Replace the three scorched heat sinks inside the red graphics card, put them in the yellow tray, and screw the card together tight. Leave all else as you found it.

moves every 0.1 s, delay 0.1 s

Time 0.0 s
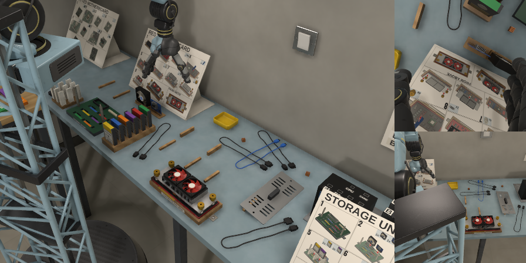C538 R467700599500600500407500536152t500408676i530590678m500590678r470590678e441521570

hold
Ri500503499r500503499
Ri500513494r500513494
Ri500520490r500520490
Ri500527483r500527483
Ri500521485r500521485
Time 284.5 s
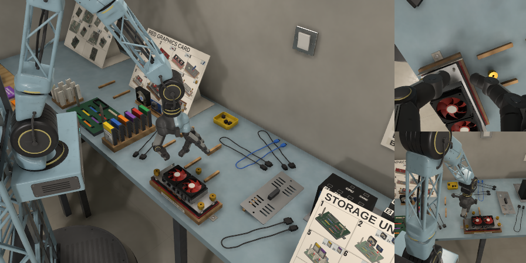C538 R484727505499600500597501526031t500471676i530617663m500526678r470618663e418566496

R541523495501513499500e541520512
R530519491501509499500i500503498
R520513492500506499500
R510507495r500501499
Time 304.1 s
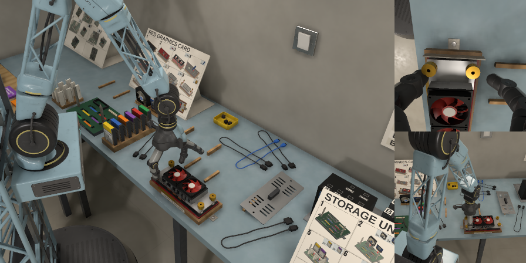C538 R474733495500600500571500570098t500434676i530625657m500555678r470624657e415564490

R494500522t500508501
R497500521t500512501
R485500498t500514501
R471500473t500514501
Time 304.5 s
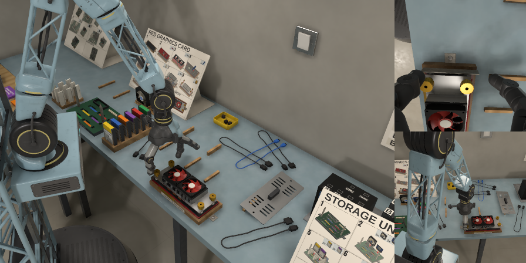C538 R471734503500600500572500570100t500435676i530625657m500558678r470624657e412564491

R479499472t500506500
R500499486t500499500
R513500492t500496500
R513500486t500496500
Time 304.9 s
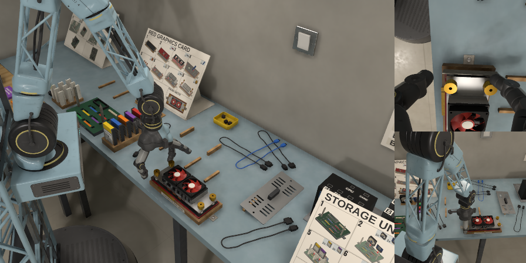C538 R465733494500600501571499571095t500443676i530625657m500561678r470624657e410562488

R507500480m500495500
R504500481m500489501
R512500498m500486501
R522500517m500484501
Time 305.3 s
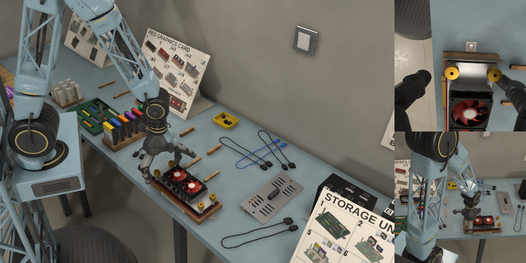C538 R469733488500600501572499570102t500440676i530625657m500566678r470624657e413563486

R519501518m500492500
R507500508m500501500
R500499500m500504500
Rm500504500
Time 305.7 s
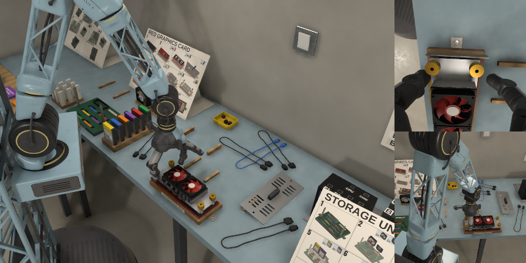C538 R475733493500600500572500570092t500439676i530625657m500554678r470624657e416564488

R500500501
R499500505
R498500510
R495500514
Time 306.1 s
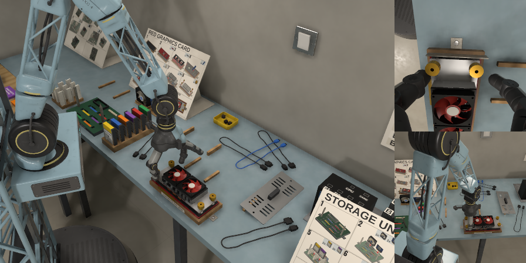C538 R475733494500600500572500570097t500438676i530625657m500558678r470624657e415564489

R491500517
R494500522t500507500
R497500522t500511501
R485500499t500513501
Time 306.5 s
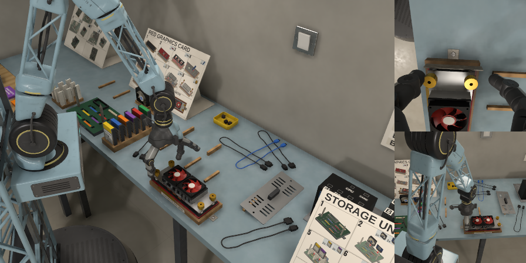C538 R471733501500600500572500570104t500431675i530625657m500558678r470624657e414564492

R472499474t500513501
R480499473t500505500
R500500486t500499500
R513501492t500497500
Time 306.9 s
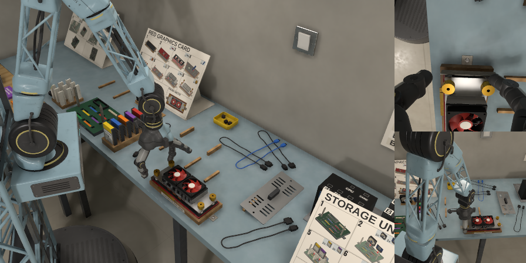C538 R464733495500600501572499570094t500443676i530625657m500560678r470624657e409562488

R513500487t500497500
R507500481m500494500
R504500482m500490501
R514500500m500487501
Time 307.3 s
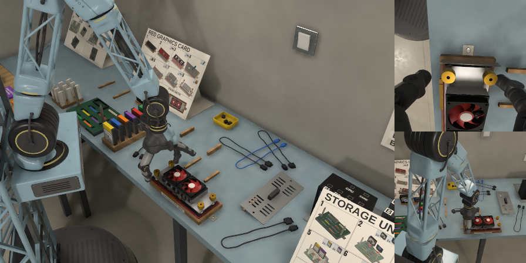C538 R469733489500600501571499570105t500440676i530625657m500568677r470624657e412563486

R525500520m500485501e516506515
R519500524m500493500
R502500516m500501500
R491499511m500504500
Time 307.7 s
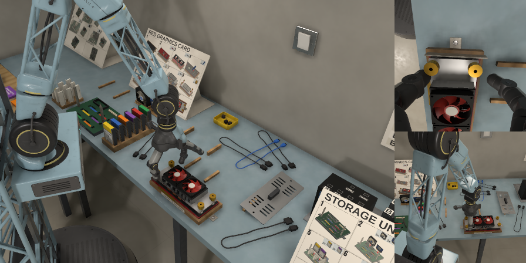C538 R475733495500600500571500570095t500436676i530625657m500554678r470624657e415564490

R489500516t500505500
R495500522t500508500
R497500521t500511501
R485500499t500514501
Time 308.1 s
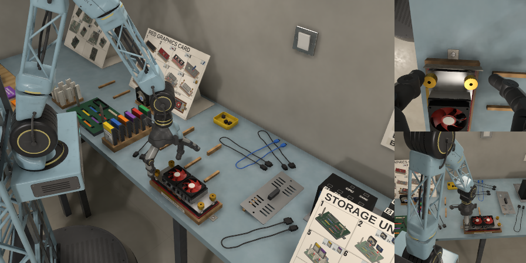C538 R472733500500600500571500570104t500430675i530625657m500558678r470624657e414564492

R472500474t500514501
R480499472t500505500
R500499486t500498500
R512500492t500496500
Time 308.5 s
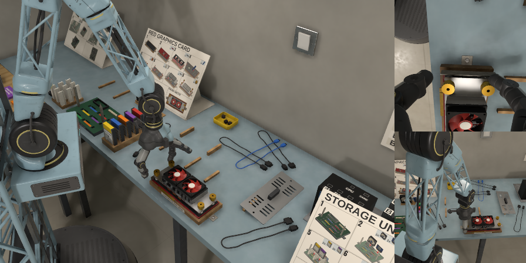C538 R464733494500600501571499570094t500443676i530625657m500561678r470624657e409562489

R513500486
R507500481m500494500
R505500482m500490501
R514500500m500486501
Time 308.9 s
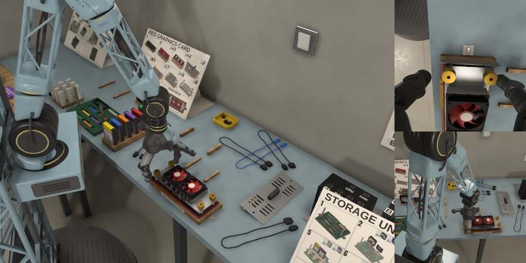C538 R469733489500600501571499570105t500440676i530625657m500568677r470624657e412563487

R525500520m500485501
R519501524m500493500
R502500515m500501500
R491499512m500504500
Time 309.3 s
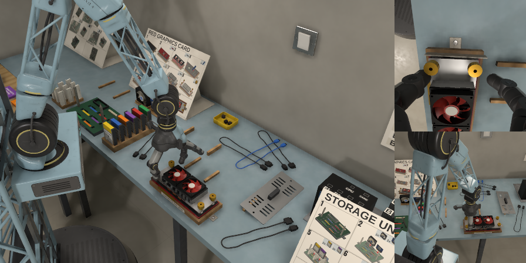C538 R475734494499600500572500570093t500438676i530625657m500554678r470624657e416565490

R489500517t500504500
R494500522t500507500
R497500521t500511501
R485500499t500514501m500501500
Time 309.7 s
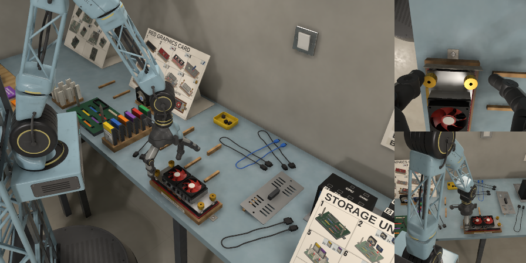C538 R471733501500600500572500570104t500430675i530625657m500558678r470624657e414564493

R472500474t500514501
R480499472t500506500
R500499486t500499500
R512500492t500496500
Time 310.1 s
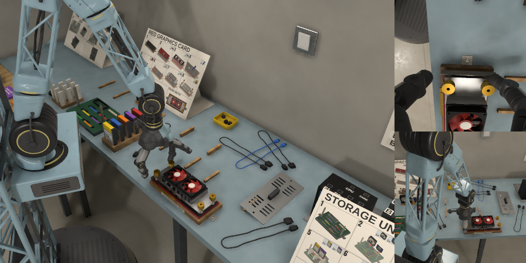C538 R464733495500600501572499570094t500443676i530625657m500560678r470624657e409562489

R513500487m500497500
R507500481m500494500
R504500482m500490501
R512500498m500487501
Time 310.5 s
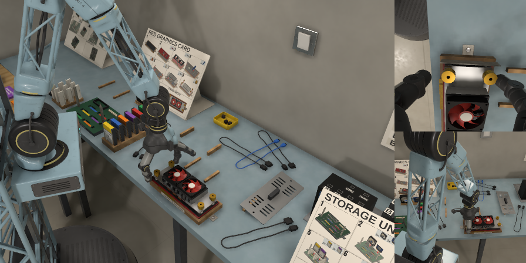C538 R468733490500600501571499570104t500440676i530625657m500568677r470624657e411563487

R521500516m500485501
R518501518m500492500
Rm500501500
R500499500m500504500
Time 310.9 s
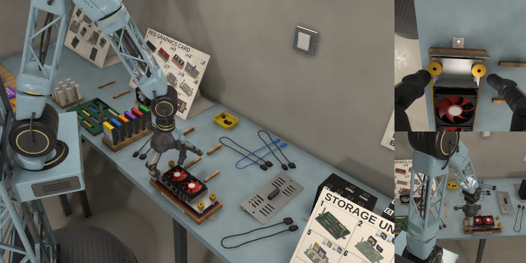C538 R475734493500600500572500570091t500440676i530625657m500554678r470624657e416564489

Rm500504500
R500500501
R500500505
R498500510m500501500
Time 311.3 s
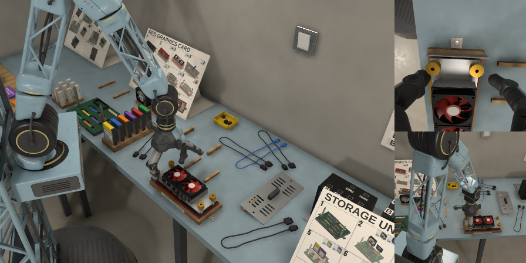C538 R475733493500600500572500570095t500439676i530625657m500558678r470624657e415564489

R494500514
R491500517
R494500522t500507501
R497500522t500511501
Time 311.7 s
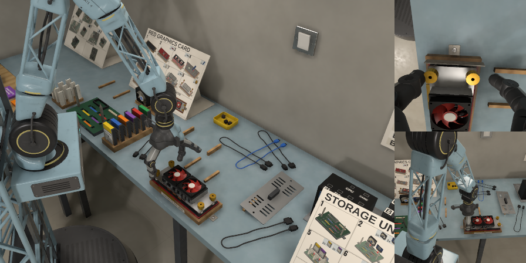C538 R472733497500600500571500570104t500431675i530625657m500558678r470624657e414564491

R485499499t500513501
R472499474t500513501
R480499472t500505500
R500500486t500499500
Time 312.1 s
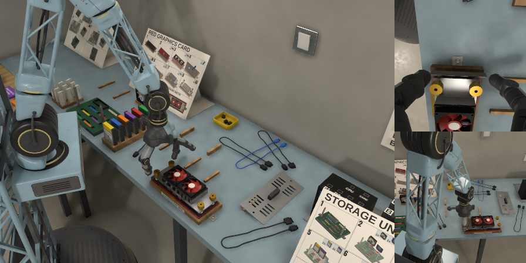C538 R464733495500600501572499570093t500442676i530625657m500558678r470624657e409562488

R512501492t500497500
R513500486m500497500
R507500481m500494500
R504500482m500489501
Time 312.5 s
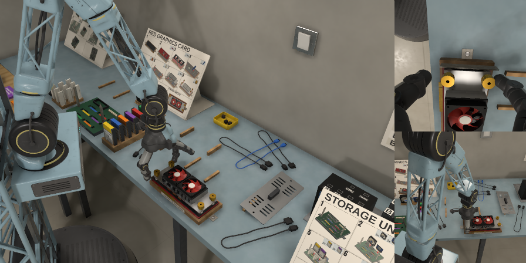C538 R467733492500600501571499571103t500441676i530625657m500567677r470624657e411563487

R514500501m500486501
R526500521m500484501
R519501525m500492500
R502500515m500501500
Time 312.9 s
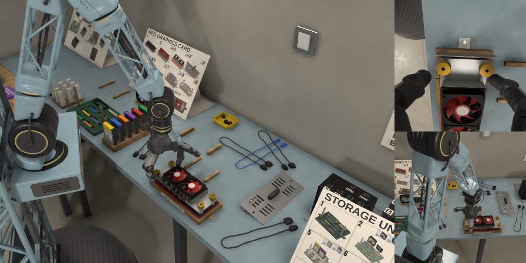C538 R475733494500600500572500570092t500440676i530625657m500555678r470624657e416564489

R491499511m500504500
R490500517t500504500m500504500
R494500522t500507500
R497500521t500511500
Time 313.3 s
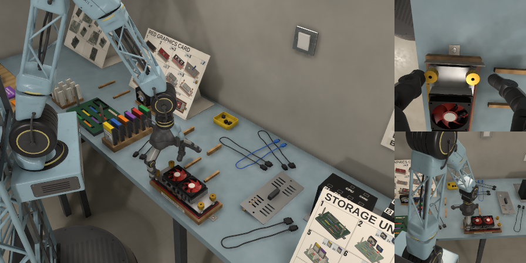C538 R472733499500600500571500570104t500430675i530625657m500557678r470624657e414564491

R485500498t500514501m500501500
R471500474t500514500
R479499472t500506500
R500499486t500499500
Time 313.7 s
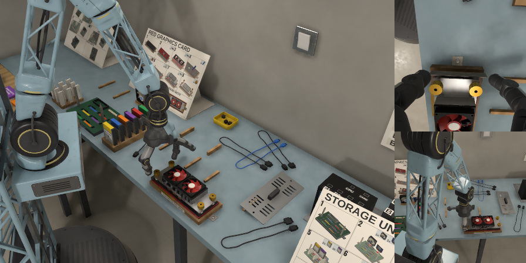C538 R464733495500600501572500570092t500443675i530625657m500558678r470624657e409562488

R513500492t500496500
R513500486
R507500480m500495500
R505500482m500490501
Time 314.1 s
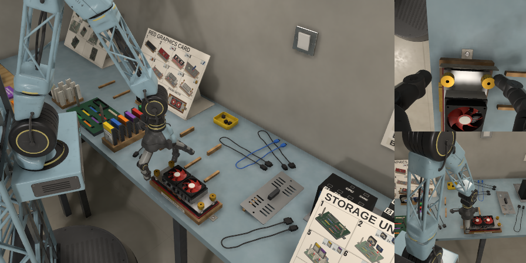C538 R468733491500600501571499571104t500440675i530625657m500568677r470624657e411563487

R514500500m500486501
R525500521m500485501
R519501525m500493500
R503500515m500501500
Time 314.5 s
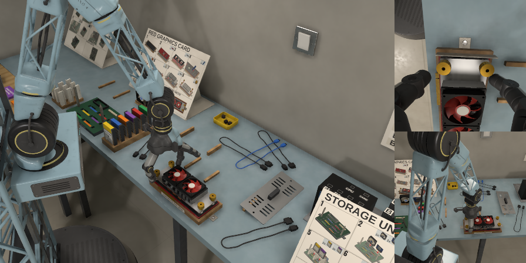C538 R474733492500600501572500570093t500440675i530625657m500556678r470624657e415564488

R491499511m500504500
R489500517t500505501
R494500522t500507501
R497500521t500512501
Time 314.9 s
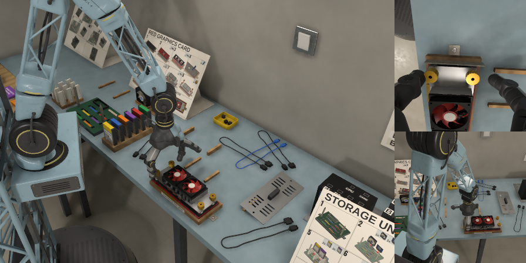C538 R472733499500600500571500570104t500430675i530625657m500558678r470624657e414564491

R485500498t500515501
R471500474t500515501
R480499472t500507501
R500499486t500499500
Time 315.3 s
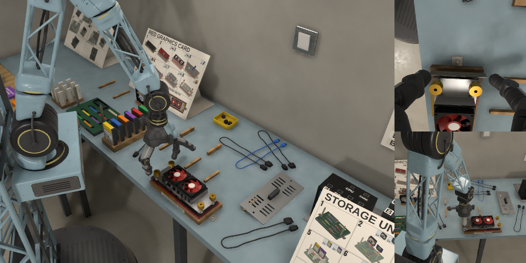C538 R464733495500600501572500570092t500443676i530625657m500558678r470624657e409562488

R512500492t500496500
R513500486
R507500480m500495500
R504500481t500498500m500490501e502501498
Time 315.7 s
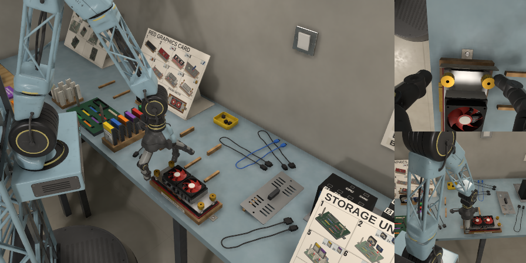C538 R468733491500600501571499571103t500441676i530625657m500567677r470624657e411563487

R512500498m500486501
R522500517m500484501
R519501518
Rm500501500
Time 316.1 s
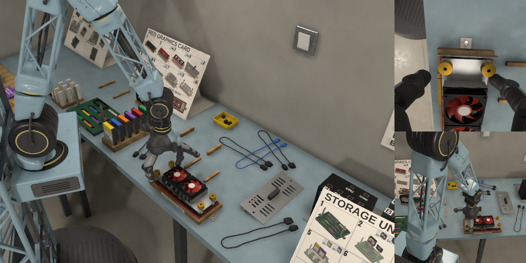C538 R474733492500600501572500570092t500440676i530625657m500555678r470624657e415564489

Rm500504500
hold
R500500501
R499499506
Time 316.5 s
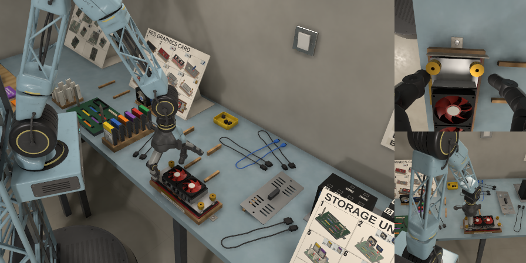C538 R475733493500600500572500570095t500439676i530625657m500557678r470624657e415564489

R498500511m500501500
R495500514
R491500517t500504500
R494500523t500508500
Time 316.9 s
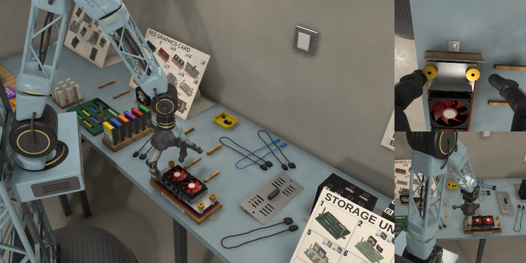C538 R474733496500600500571500570102t500433676i530625657m500558678r470624657e415564491

R496500522t500512500
R484500498t500516501
R471499472t500515501
R479499471t500507501
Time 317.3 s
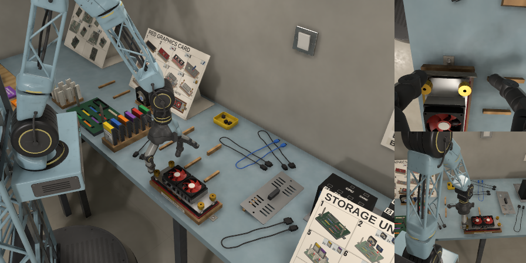C538 R467734499500600500571500570094t500440676i530625657m500558678r470624657e410563490

R499500486t500499500
R512501492t500496500
R513500486t500496500
R508500480m500493500
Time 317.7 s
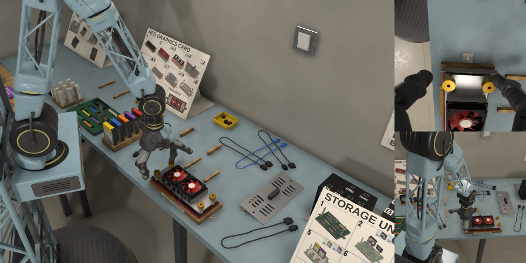C538 R466733494500600501571500571098t500442676i530625657m500564678r470624657e410562488

R505500481m500488501
R513500498m500483501
R522500517m500482501
R519500519
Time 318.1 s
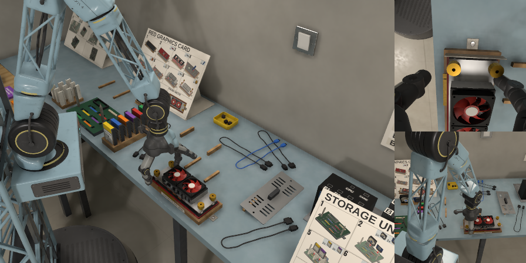C538 R471733489500600501572499570094t500440676i530625657m500558678r470624657e414564488

Rm500501500
Rm500505500
Rm500506500
hold
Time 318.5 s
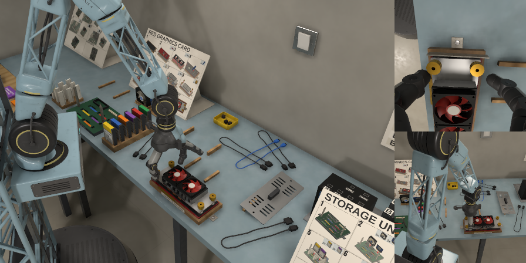C538 R475733493500600500572500570094t500439676i530625657m500556678r470624657e415564489

R496499498
R492496496
R494489496
R497480498t500503500m500498500
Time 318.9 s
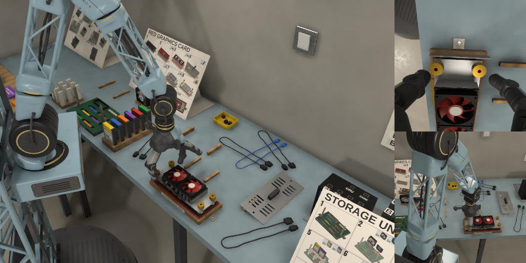C538 R473732492500600500572500570096t500439676i530625657m500558678r470624657e412563488

R499468500500497500500t500506500m500495500
R497457500500492500500t500509500m500491500
R495449498500485500500t500510500m500489500
R493446497500480501500t500508500m500489500
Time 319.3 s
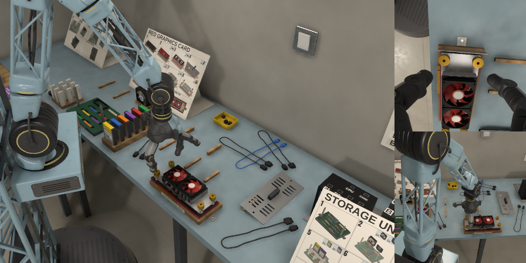C538 R472717492501600501566499575083t500446676i530625657m500552678r470624657e394558484

R492444497499477501500t500508500m500489500
R492444497499475501500t500509500m500489500
R492445497500474501500t500511500m500488500
R492449496500474501500t500512500m500488500
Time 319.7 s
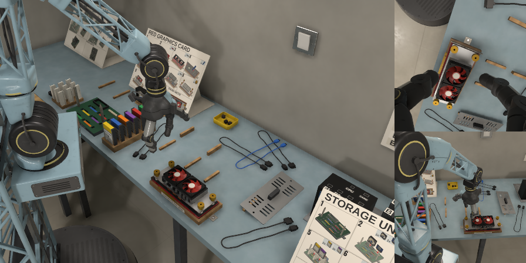C538 R468693490501600501536499593060t500455676i530625657m500538678r470624657e371557478

R491465496499474501500t500512500m500488500
R492483497499476501500t500512500m500495500
R495504499500483501500t500506500m500496500
R497517499500490501500t500506500
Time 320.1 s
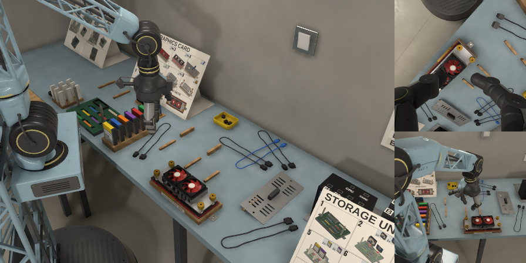C538 R465681489500600500500500600035t500469676i530625657m500527678r470624657e363557475

R498523499500495501500t500506498i500498502m500490497r500498502
R500523500500497500500t500502500i500500501m500499500r500501500
R499523500t500501500
R499523500
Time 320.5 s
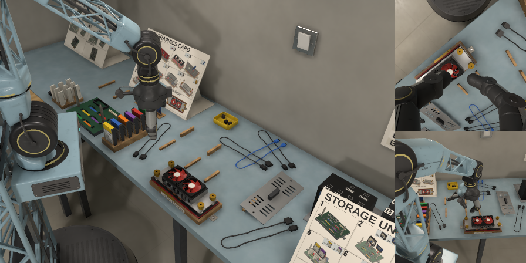C538 R464690489499600500493499600025t500473676i530625657m500522677r470625657e369557477

R500523500
R500523500i500501499
R500523500
R500523500
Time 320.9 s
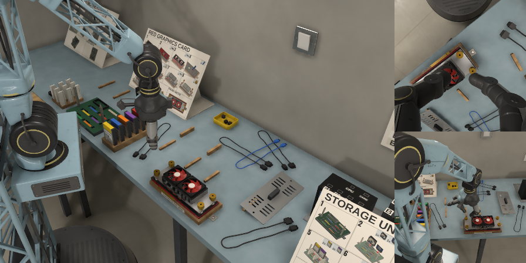C538 R464699489499600500493500600028t500473676i530623658m500524678r470625657e375557478

R500522500i500502498
R500523500
R499523500
R500523500
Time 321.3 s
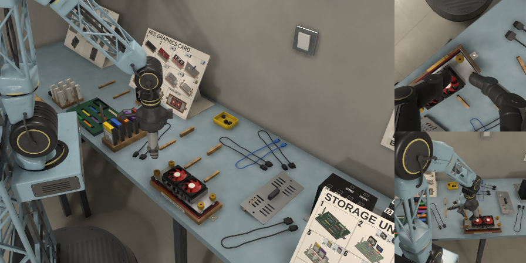C538 R464710489499600500493500600028t500473676i530623659m500524678r470625657e386557481

R500522500
R500523500
R500523500
R500523500
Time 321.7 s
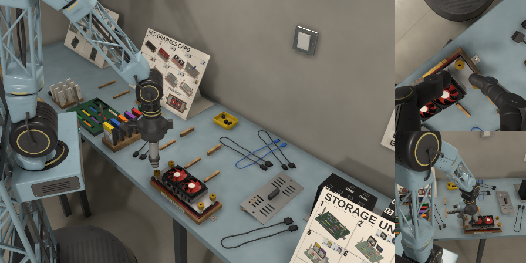C538 R464720489499600500493500600028t500473676i530623659m500524678r470625657e396559484

R500522499
R500522499
R500520500
R500517501t500502500i500502498m500498500
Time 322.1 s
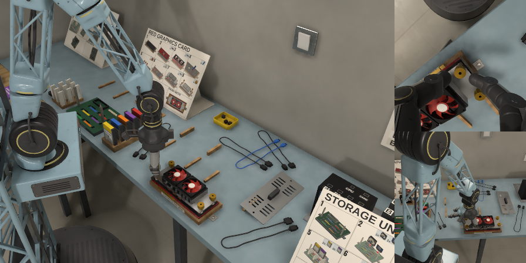C538 R464730489499600500493500600028t500473676i530623659m500524678r470625657e406561487

R499510500t500505500m500495500
Rt500505500
Rt500505500m500495500
Rt500502499m500497499r500499501
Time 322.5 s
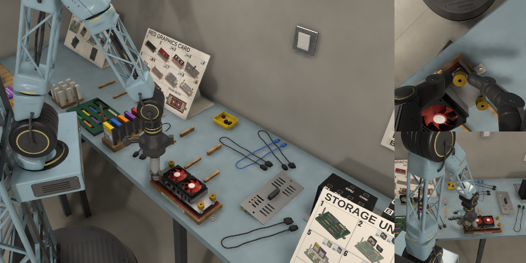C538 R464734489500600500493500600020t500477676i530622660m500520678r470625657e409562487

Rt500510496i500500499m500484494r500496503
Rt500519492i500497503m500472487r500493506
Rt500523489i500494505m500466482r500493506
R501499500500503500500i500493505r500492506
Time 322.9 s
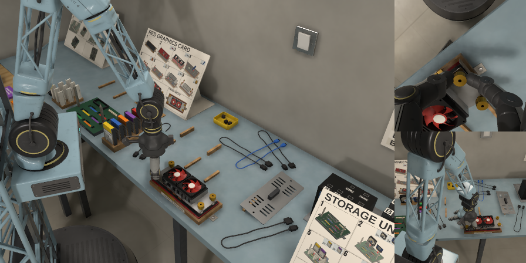C538 R464734489500600500493500600016t500479675i530619662m500518677r470621660e409562487

R501499500500519500500t500523489i500492506m500466482r500492506
R501499500500537500500t500523490i500494505r500492506
R500499500500547500500i500494504r500492505
R500499500500549500500i500497502r500492505e497500513
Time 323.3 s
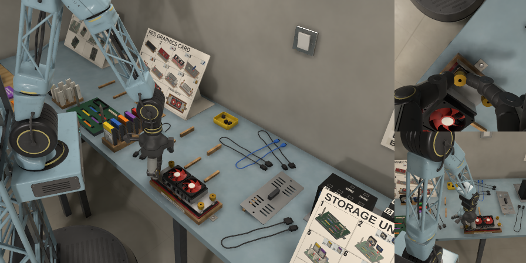C538 R464734489500600501529499596014t500480675i530611669m500517677r470611668e409562489

R500499500500549500500r500493504
R500499500500545500500r500493504
R500499500500528500500
R500499500500510500500r500495502
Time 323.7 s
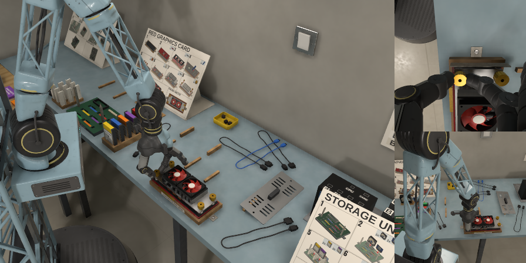C538 R464734489500600501583499556014t500480675i530605672m500517677r470602673e409563494

hold
Rr500497501
Rr500497501
hold
R500498500
hold
